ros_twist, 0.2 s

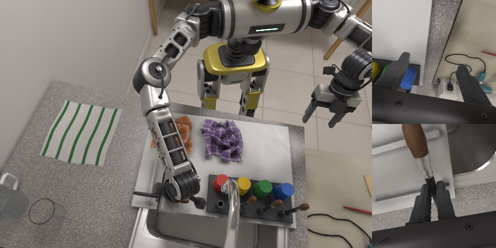R 549 -413 228, -9 -33 -94, 96 -29 1, 10. L 416 111 353, 24 -10 -97, 35 94 0, 72. Base. Camera 702 -379 1011, -45 10 -89, 16 99 3

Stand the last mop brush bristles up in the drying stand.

right_twist: {linear: {x: -0.046, y: 0.003, z: 0.082}, angular: {x: 0.07, y: -0.25, z: -0.17}}
right_gripper: {position: 0.008}
left_twist: {linear: {x: 0.000, y: 0.000, z: 0.000}, angular: {x: 0.00, y: 0.00, z: 0.00}}
left_gripper: {position: 0.072}
cmd_vel: {linear: {x: 0.000, y: 0.000}, angular: {z: 0.00}}
